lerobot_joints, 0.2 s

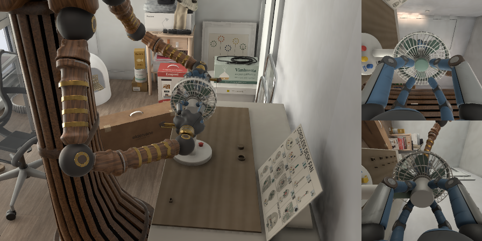R joints 88 41 -126 108 127 -48 -54, 453 18 1057, 3 100 -2, 72 0 70, 50, tips 0 -34 177, 36 0 177, 0 36 177, -34 1 178. L joints 94 53 -120 94 145 -74 114, 457 212 1056, -2 -100 2, 72 0 69, 61, tips 0 41 178, 40 0 178, 0 -40 178, -39 0 178. Torso joints 534. Base. Camera 552 -1442 1886, -9 85 -52, 99 10 0
{"right_j1.pos": 88.3, "right_j2.pos": 40.5, "right_j3.pos": -126.1, "right_j4.pos": 107.6, "right_j5.pos": 127.3, "right_j6.pos": -47.8, "right_j7.pos": -53.5, "right_grip.pos": 26, "right_thumb_x.pos": 0.0, "right_thumb_y.pos": -33.9, "right_thumb_z.pos": 177.1, "right_index_x.pos": 35.5, "right_index_y.pos": -0.3, "right_index_z.pos": 177.2, "right_middle_x.pos": -0.1, "right_middle_y.pos": 35.7, "right_middle_z.pos": 177.0, "right_ring_x.pos": -33.9, "right_ring_y.pos": 0.5, "right_ring_z.pos": 177.6, "left_j1.pos": 93.8, "left_j2.pos": 52.5, "left_j3.pos": -119.8, "left_j4.pos": 94.1, "left_j5.pos": 144.8, "left_j6.pos": -73.9, "left_j7.pos": 114.4, "left_grip.pos": 31, "left_thumb_x.pos": 0.0, "left_thumb_y.pos": 40.9, "left_thumb_z.pos": 178.3, "left_index_x.pos": 39.9, "left_index_y.pos": 0.4, "left_index_z.pos": 178.1, "left_middle_x.pos": 0.1, "left_middle_y.pos": -40.1, "left_middle_z.pos": 178.3, "left_ring_x.pos": -39.3, "left_ring_y.pos": -0.4, "left_ring_z.pos": 178.0, "t1.pos": 534.1, "forward.pos": 0.0, "left.pos": 0.0, "turn_left.pos": 0.0}

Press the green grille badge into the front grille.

{"right_j1.pos": 86.8, "right_j2.pos": 40.7, "right_j3.pos": -125.0, "right_j4.pos": 106.8, "right_j5.pos": 127.8, "right_j6.pos": -49.1, "right_j7.pos": -53.6, "right_grip.pos": 18, "right_thumb_x.pos": 0.0, "right_thumb_y.pos": -2.9, "right_thumb_z.pos": 159.0, "right_index_x.pos": -9.1, "right_index_y.pos": -0.1, "right_index_z.pos": 148.7, "right_middle_x.pos": -0.4, "right_middle_y.pos": -9.4, "right_middle_z.pos": 147.7, "right_ring_x.pos": 12.0, "right_ring_y.pos": -0.2, "right_ring_z.pos": 147.9, "left_j1.pos": 94.0, "left_j2.pos": 55.3, "left_j3.pos": -117.9, "left_j4.pos": 90.7, "left_j5.pos": 147.5, "left_j6.pos": -79.2, "left_j7.pos": 113.3, "left_grip.pos": 45, "left_thumb_x.pos": 0.0, "left_thumb_y.pos": 54.9, "left_thumb_z.pos": 178.9, "left_index_x.pos": 54.1, "left_index_y.pos": 0.4, "left_index_z.pos": 178.9, "left_middle_x.pos": 0.1, "left_middle_y.pos": -54.5, "left_middle_z.pos": 179.1, "left_ring_x.pos": -54.7, "left_ring_y.pos": -0.4, "left_ring_z.pos": 178.8, "t1.pos": 533.6, "forward.pos": 0.0, "left.pos": -0.1, "turn_left.pos": 0.0}
